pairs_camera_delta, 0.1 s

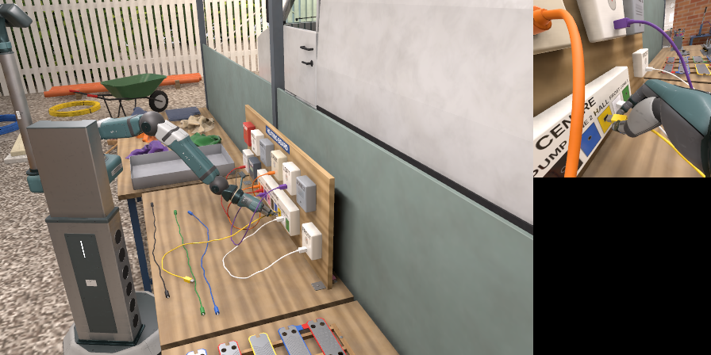R 19 139 1749, 73 42 55, 46 30 -84, 3, tips 12 34 125, 16 60 126, 7 45 63. Base. Camera 964, -4 -91 -40

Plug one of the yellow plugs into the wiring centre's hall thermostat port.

position x=+2 y=-2 z=+1 rotation rx=-0.5 ry=-0.6 rz=+0.3 grip=-3 thumb thumb_x=+3 thumb_y=+11 thumb_z=-3 index index_x=+2 index_y=-10 index_z=-3 middle middle_x=+0 middle_y=+0 middle_z=+0 | base forward=+0 left=+0 turn_left=+0.0
